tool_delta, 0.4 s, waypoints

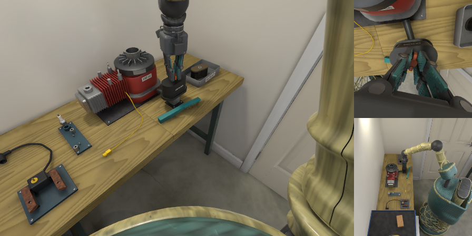R -12 354 573, -1 100 0, 92 1 40, 15. Base. Camera 501, 0 72 69, 100 0 0

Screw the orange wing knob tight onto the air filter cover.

R498502506498499510496 B500500500
